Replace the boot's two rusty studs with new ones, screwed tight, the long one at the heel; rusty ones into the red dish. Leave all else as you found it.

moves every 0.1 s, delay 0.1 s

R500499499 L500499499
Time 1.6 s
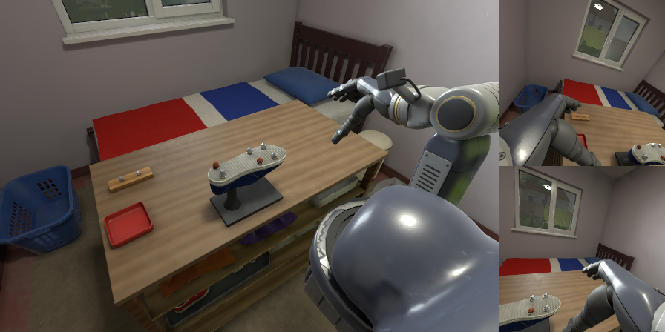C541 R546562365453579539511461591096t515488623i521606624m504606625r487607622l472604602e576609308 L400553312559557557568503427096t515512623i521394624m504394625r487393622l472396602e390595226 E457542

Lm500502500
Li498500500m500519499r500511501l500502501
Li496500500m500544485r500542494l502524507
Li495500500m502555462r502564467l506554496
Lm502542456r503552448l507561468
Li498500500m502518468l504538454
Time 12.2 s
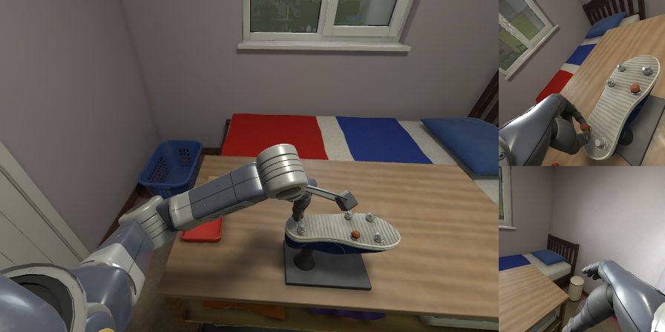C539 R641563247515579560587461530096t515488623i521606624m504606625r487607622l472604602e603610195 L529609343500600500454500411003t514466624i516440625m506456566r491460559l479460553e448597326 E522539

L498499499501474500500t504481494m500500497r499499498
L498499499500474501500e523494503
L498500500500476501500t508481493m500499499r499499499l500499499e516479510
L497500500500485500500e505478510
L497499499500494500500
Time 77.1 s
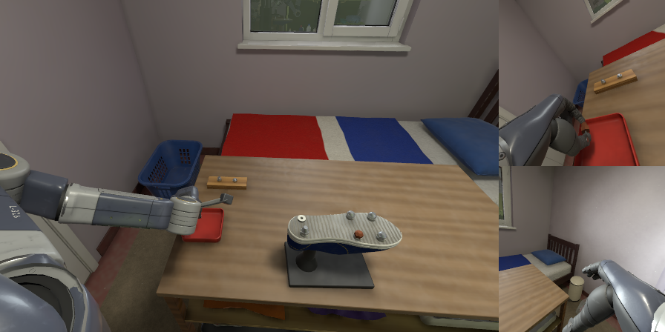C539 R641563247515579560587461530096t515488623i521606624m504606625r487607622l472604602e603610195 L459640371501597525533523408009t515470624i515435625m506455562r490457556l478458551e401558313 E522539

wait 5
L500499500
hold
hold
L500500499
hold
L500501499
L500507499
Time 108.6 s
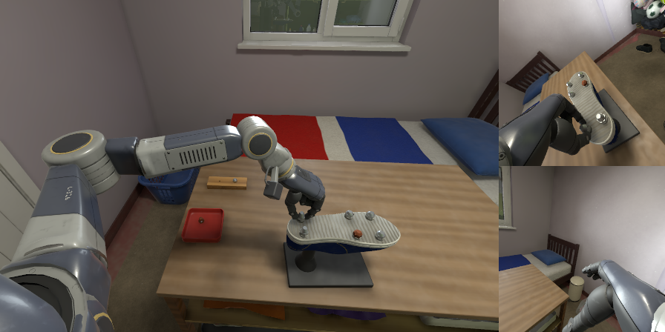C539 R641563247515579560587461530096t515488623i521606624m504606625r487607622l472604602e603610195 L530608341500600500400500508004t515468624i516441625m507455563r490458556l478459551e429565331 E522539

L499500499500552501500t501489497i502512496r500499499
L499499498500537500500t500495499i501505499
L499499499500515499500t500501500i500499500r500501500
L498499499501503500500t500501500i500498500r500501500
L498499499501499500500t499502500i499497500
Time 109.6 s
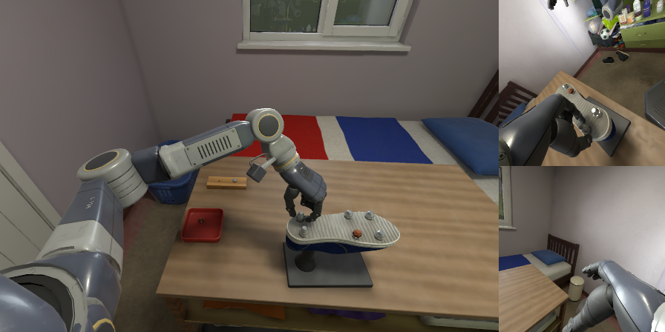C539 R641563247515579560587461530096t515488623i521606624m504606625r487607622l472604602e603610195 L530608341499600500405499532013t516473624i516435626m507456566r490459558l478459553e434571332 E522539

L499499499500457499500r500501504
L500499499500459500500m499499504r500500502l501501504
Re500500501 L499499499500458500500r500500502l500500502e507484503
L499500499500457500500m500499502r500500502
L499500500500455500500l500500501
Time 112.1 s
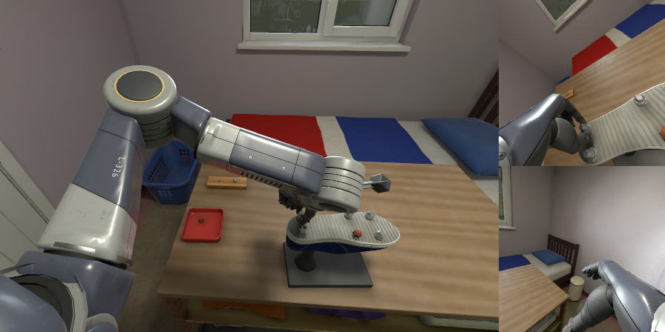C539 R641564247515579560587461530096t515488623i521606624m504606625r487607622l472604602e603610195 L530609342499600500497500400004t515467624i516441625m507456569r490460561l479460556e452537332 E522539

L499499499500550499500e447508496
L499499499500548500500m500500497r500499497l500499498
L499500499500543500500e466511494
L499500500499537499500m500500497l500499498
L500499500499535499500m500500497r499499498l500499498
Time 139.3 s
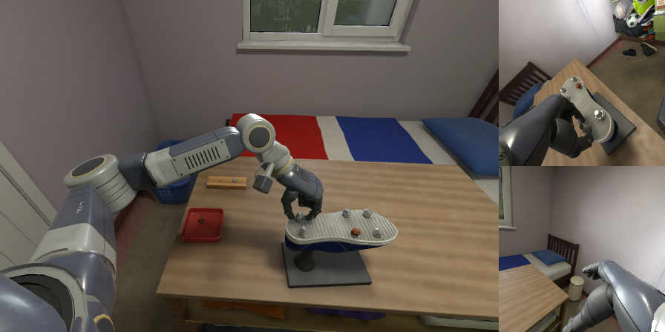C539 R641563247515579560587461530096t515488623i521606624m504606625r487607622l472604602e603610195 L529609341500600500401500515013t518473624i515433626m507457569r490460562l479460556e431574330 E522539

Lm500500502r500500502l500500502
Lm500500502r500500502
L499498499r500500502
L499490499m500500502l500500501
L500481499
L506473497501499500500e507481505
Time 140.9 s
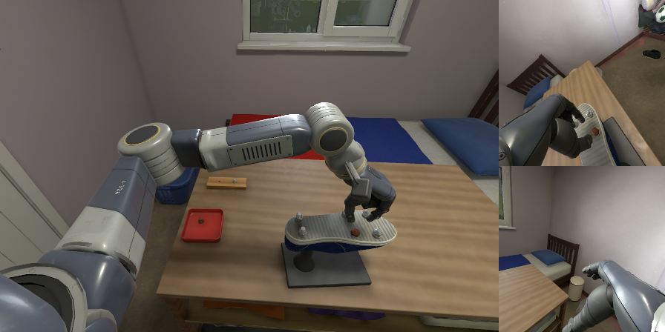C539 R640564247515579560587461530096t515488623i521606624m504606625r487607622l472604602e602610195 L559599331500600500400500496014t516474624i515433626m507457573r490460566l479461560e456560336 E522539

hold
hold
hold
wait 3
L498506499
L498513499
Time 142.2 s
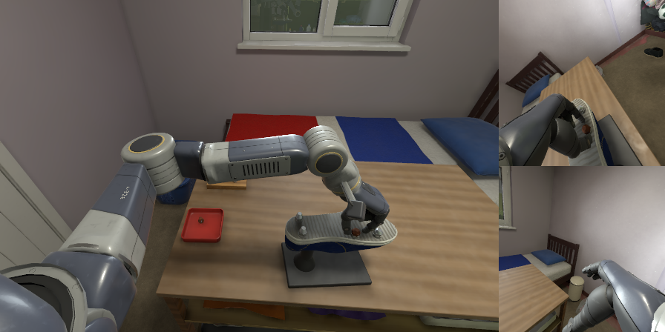C539 R641563247515579560587461530096t515488623i521606624m504606625r487607622l472604602e603610195 L559608331500600500400500495014t516474624i515433626m507457573r490460566l479461560e456565336 E522539

hold
Lt499497500i500505500
Lt499496500i500506500
L499500499i501506500
Lt500496501i501507500
Lt500497500i501506500
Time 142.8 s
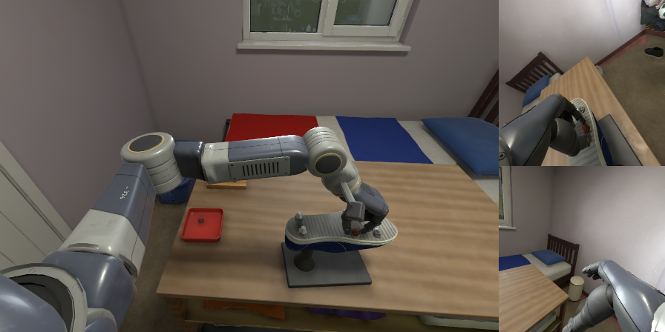C539 R641563247515579560587461530096t515488623i521606624m504606625r487607622l472604602e603610195 L559608331500600500400500495007t515470624i515439626m507457574r490460566l479461560e455565336 E522539

Lt500496500i500501499
Li501505498
Lt501492498i502510497m500500499r500500499l500499498
Lt501488496i502515495m500500497r500500497l500500497
Lt501487496i502515495l501500497
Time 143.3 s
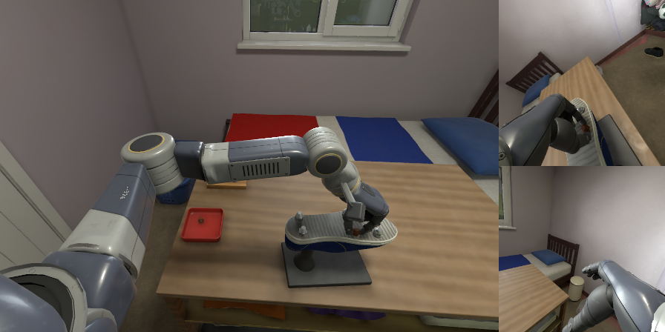C539 R640563247515579560587461530096t515488623i521606624m504606625r487607622l472604602e603610195 L559608331500600500400500495004t515468625i516441626m507457573r490460565l479461559e455565336 E522539

Lm500500497r500500497l501500497
Lm500500497r500500497
Lm500500497l500500498
Lm500500497r500500497l500500498
hold
L498499500500498500500t502485495i503516494m500500497r500499497l500499498
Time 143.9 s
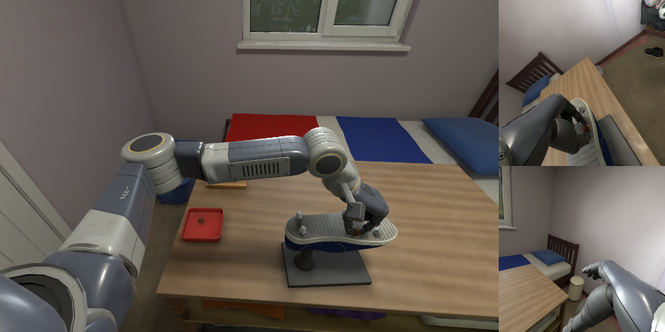C539 R640563247515579560587461530096t515488623i521606624m504606625r487607622l472604602e603610195 L559609331500600500400500495004t515468624i516442626m507457568r490460560l479461554e455565336 E522539

L498499500500489500500t502481493i503520492m500500497l500499498
L498499500501479500500m500500497
L498499500501475500500t503481493i504521492m500499498r499499498l500499499
L498499500500474500500l500499499
L498499501500474500500e513486499
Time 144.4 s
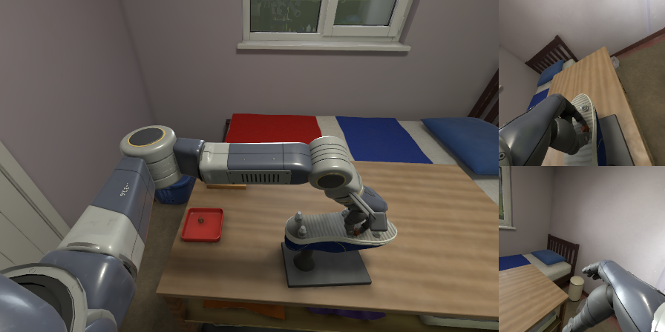C539 R640563247515579560587461530096t515488623i521606624m504606625r487607622l472604602e603610195 L559609331500600500406500465003t512467624i517442626m507456564r490459557l479459552e456561336 E522539

L498499500500476500500t507481493m500499499r500498499l500499499
L498499499500484500500
hold
Lt511481494i499520491
hold
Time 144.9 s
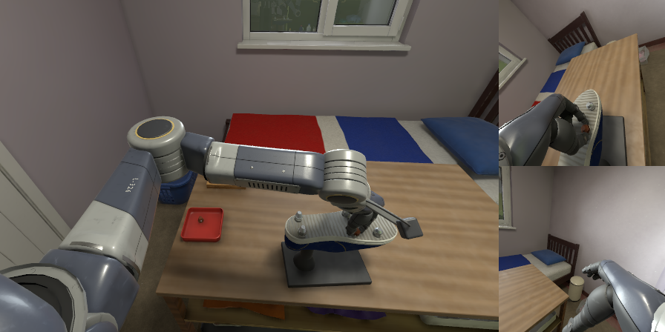C539 R640563247515579560587461530096t515488623i521606624m504606625r487607622l472604602e603609195 L559608331500600500420501440003t510467623i521443626m507455563r490457556l478458551e460557335 E522539

hold
Lt511481493i496520490
hold
Lt512481493i496521490
L499499498500499500500
L499499499500492500500t513480493i498520491
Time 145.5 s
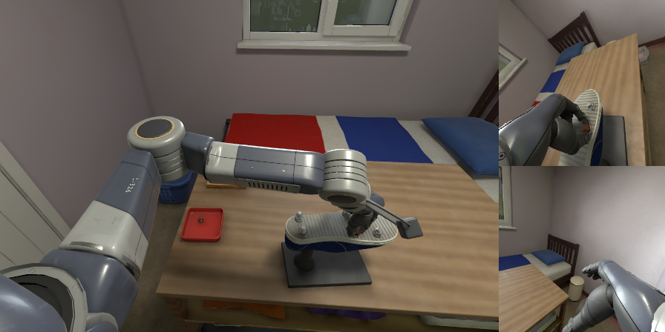C539 R640563247515579560587461530096t515488623i521606624m504606625r487607622l472604602e603609195 L559608331500600500420500439004t513468624i519443626m507455563r490457556l478458551e461557335 E522539

L498499499500484500500i501519492
L498499499500480500500i502518493
L499499497500480500500
L500499497500480500500t502480493i500520492e521495496
L500499497500481500500
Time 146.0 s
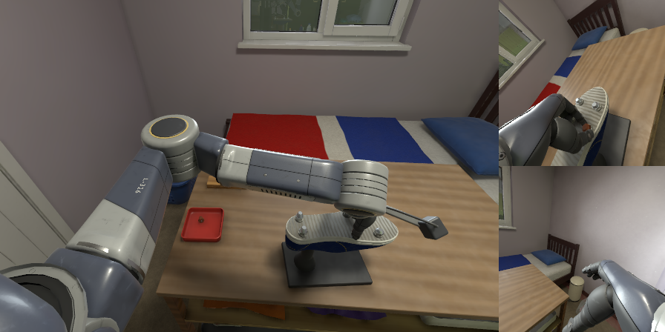C539 R641563247515579560587461530096t515488623i521606624m504606625r487607622l472604602e603609195 L559608331500600500445500416004t522467624i516442626m507455563r490457556l478458551e469555334 E522539

L500499498500488500500t500481493i503519492
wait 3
L500499498t500481493
hold
Lt499482493i504520492
hold
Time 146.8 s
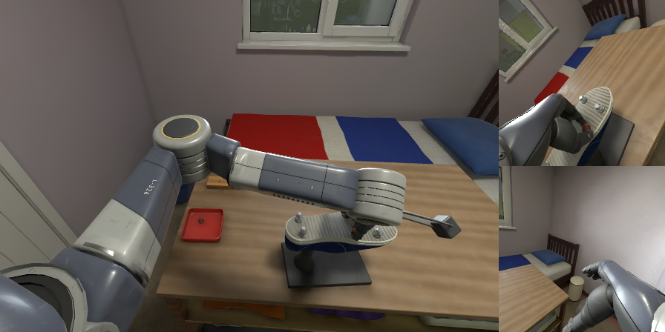C539 R641564247515579560587461530096t515488623i521606624m504606625r487607622l472604602e603610195 L559609331500600500455500411004t521467624i516442626m507455563r490457556l478458551e472555333 E522539

L500499498500496500500t498483494
L500499498499477500500t499483494i502519492e521497494
L500499498499457500500t500484495i501518493
L500499498500447500500e549504481
L499500498501445500500t502485495i502517494e549494476
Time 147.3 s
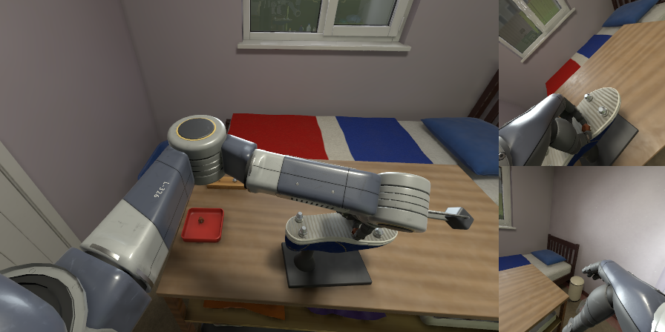C539 R641563247515579560587461530096t515488623i521606624m504606625r487607622l472604602e603610195 L559609331500600499497499400004t517467624i517442626m507455563r490457556l478458551e486555329 E522539

L498500497501445501500e546480471
L498499497500448500500t502489497i501513496e538478471
L499499498500468500500t500496499i501505499e523486480
L499499499500489500500t499501500i501500500e508491491
Lt499503500i501499499
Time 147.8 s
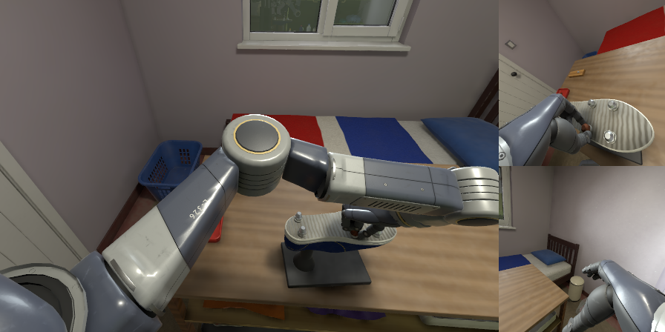C539 R640564247515579560587461530096t515488623i521606624m504606625r487607622l472604602e602610195 L558609331499600500569501427005t517467624i516440626m507455563r490457556l478458551e501548318 E522539

L498500499500504500500t499504500i500498499e499493499
L499500499500523500500t500504500i500497499e488487506
L499499500500543500500t499504500i499493500m500502503r500502504l500502504
L498499501500552500500t499502500m500501506r500501504l500501503
L498499500499553499500i499496500r500502507l501502506
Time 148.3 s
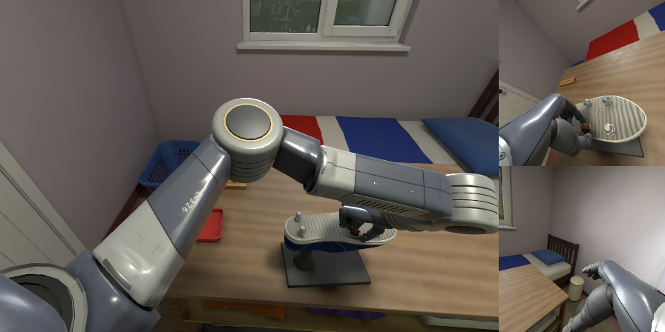C539 R640564247515579560587461530096t515488623i521606624m504606625r487607622l472604602e602610195 L558609331499600500542501409012t516472624i516436626m507455563r490458556l478459551e495542321 E522539

L499499500499552499500i499500500m499500506l500500503
L500499499500553500500m499500503r500500504l500500503e452496517
L500499499500553500500r500500502l500500502
L499499499500552499500m500500502r500500502e454507512
L498500500500546499500
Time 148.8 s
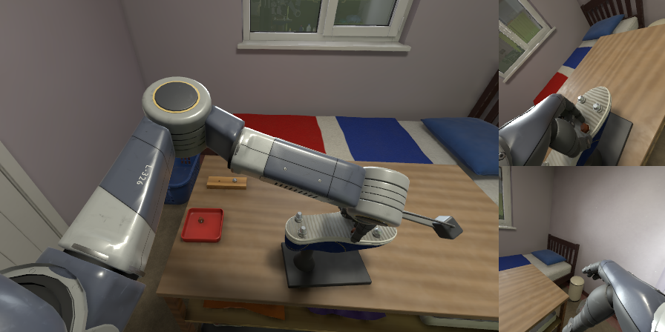C539 R640564247515579560587461530096t515488623i521606624m504606625r487607622l472604602e603610195 L559609331499600500445499416014t515473624i515432626m506456570r490459564l478460557e470540331 E522539

L499499501500540499500m500500502r500500502l501500501
L500499500499538499500m500500502e479521506
L499500500500537500500m500500502
L499500500500537500500l500501501
L500499500500538500500e502546504
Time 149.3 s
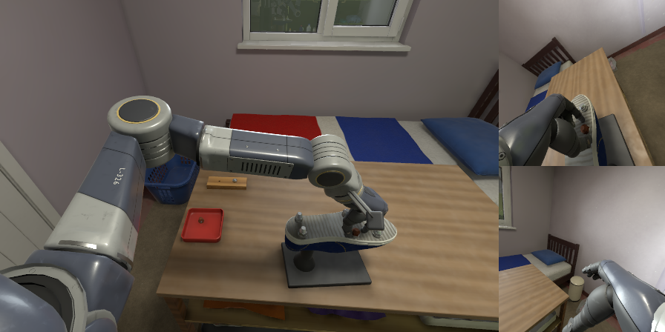C539 R641564247515579560587461530096t515488623i521606624m504606625r487607622l472604602e603610195 L559609331500600500402500480014t515473624i515433626m506457573r490459566l479460559e456549335 E522539

L499499500500541499500e513556500
L498501499500545500500
L498501499501548500500
L499499499501549500500t500497500i500505500
L499499499500533500500t500495500i501507500
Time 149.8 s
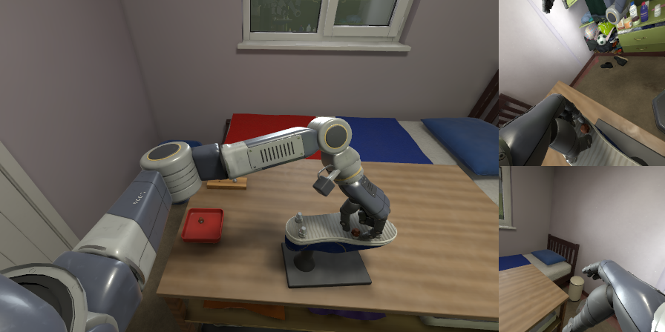C539 R641564247515579560587461530096t515488623i521606624m504606625r487607622l472604602e603610195 L559609331500600500417500556014t515473624i515433626m506457574r490459566l478461560e465570334 E522539

Li501507500
Lt500496500i501507500
Lt499501500i500507500
L499500500501499500500t500498500i500504499
L499500500501497500500t500493498i501509496m500500499r500500498l500500499
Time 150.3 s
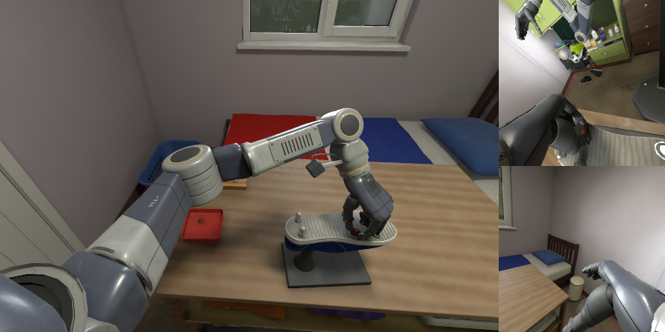C539 R640564247515579560587461530096t515488623i521606624m504606625r487607622l472604602e602610195 L559609331500600499437500578006t515469625i516440627m506457574r490459566l478461560e473570333 E522539

L498500500501479500500t501486496i502513494m500500497r500500497l501500497
L498500501500459500500t502484495i503515494e463500507
L498499501500452499500m500500497r500500497l501499497
L498499500500454499500t502486496m500500497r500500497l501499497
L498499499500456499500t502487496m500500497e481481502
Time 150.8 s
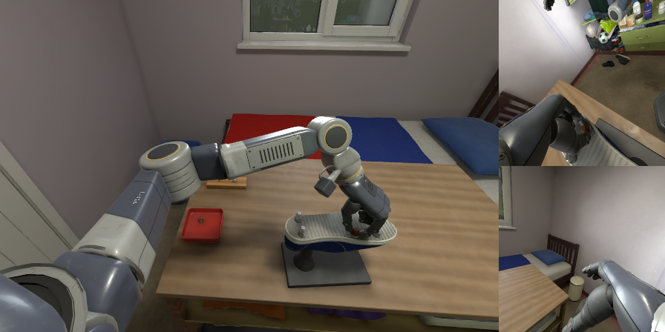C539 R640563247515579560587461530096t515488623i521606624m504606625r487607622l472604602e603610195 L559608331499600500408499538004t514468624i517442625m506456571r490459563l479461557e461569335 E522539

Re500500501 L498499499500457500500m500500497r500500497l500500498
L498500499500458500500
L498499499500458500500t504487496m500500497r500500497l500500498
L498499499500458500500
L498499499501456500500
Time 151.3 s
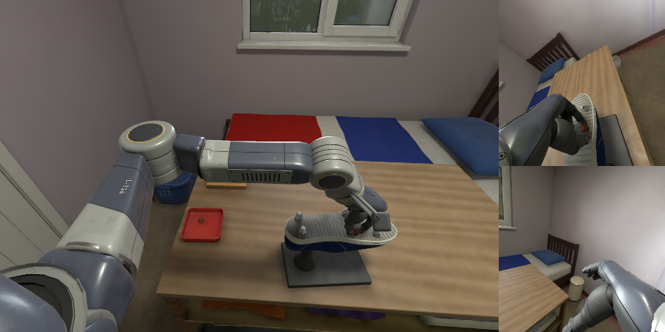C539 R640563247515579560587461530096t515488623i521606624m504606625r487607622l472604602e603610195 L559608331500600499409500459003t513467624i517441626m506456567r490460559l479460554e457558336 E522539

L498499499501451501500m500500497r500499498l500499499
L498499499500447501500e548491490
L498499498500446501500
L498499498501447501500t504487496m500499499r499499499l500499499e552501482
L498500498501447501500e551501478
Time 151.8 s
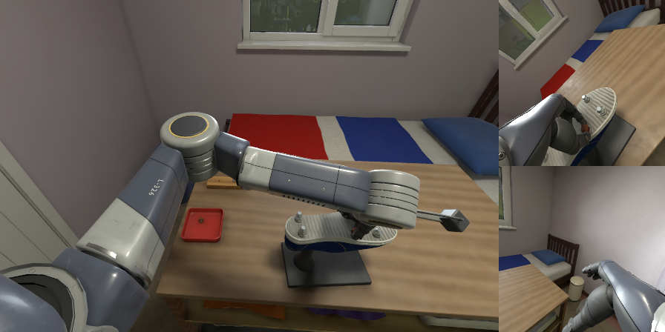C539 R640563247515579560587461530096t515488623i521606624m504606625r487607622l472604602e602610195 L559609331501600499488499401004t514467624i517441626m506456563r490459557l479459552e483554330 E522539

L498500498500446501500e547488474
L498500497500446501500e543479470
L499499497500457501500t502492498i500508497e533481473
L500498498500479500500t500499500i500501500e517488484
L499499498t499502500i500499500
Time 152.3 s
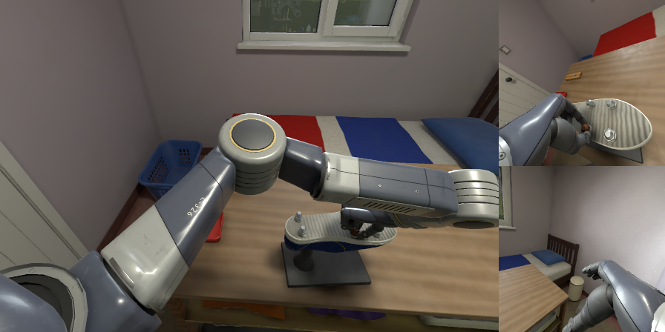C539 R640564247515579560587461530096t515488623i521606624m504606625r487607622l472604602e602610195 L558609331500600500569500428004t515467624i516440626m506455563r490458556l478458551e501547318 E522539

Lt500503500i501498500e502494497
L499499499499511500500t500504500i500498500
L500499499500532500500t500505500i500494499m500500502r500501502l500501501e481485510
L499499500500547500500t500503500i499495499m500501506r500500504l500501504
L498499500500552500500i498495499r500501503l500501503
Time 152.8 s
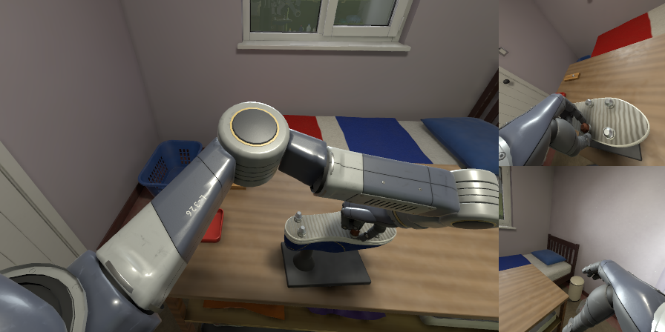C539 R640564247515579560587461530096t515488623i521606624m504606625r487607622l472604602e602610195 L559609331500600500552500415011t515472624i516436626m506455563r490458556l478459551e497542319 E522539

L498499500500553500500i498498500m500500506r500501506l501501505
L498499500500553500500i499501500m500500502l500500503e453495519
L499499499500552500500m500500502r500500504l500500503
L499500499500552499500m500500502r500500502l500500502e452504514
L499500499499550499500r500500502
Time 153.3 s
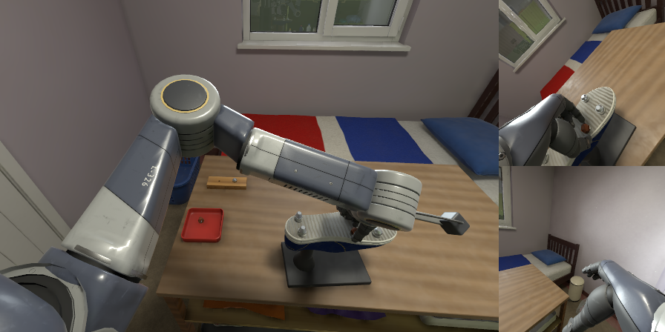C539 R640563247515579560587461530096t515488623i521606624m504606625r487607622l472604602e603610195 L559608331499600500448500415014t515473624i515433625m507456570r490460564l478460557e469539331 E522539

L499499500499545499500m500500502e464515509
L500499500500540499500m500500502
L500499500500538500500m500500502l501501501
L499500500500537500500m499500502
L499500500500537499500
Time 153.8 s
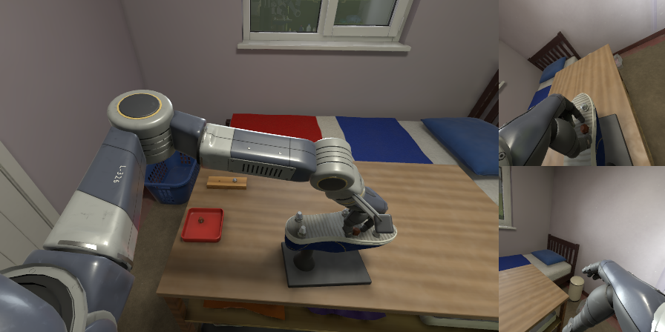C539 R641563247515579560587461530096t515488623i521606624m504606625r487607622l472604602e603610195 L559608330499600500404499472014t515473624i515433625m507456573r490460566l478460559e457547334 E522539

Re500499500 L499499500500539500500e506550503
L499499500500542500500m500500501e519553499
L498501499500546500500
L499501499501550500500
L499500499500543500500
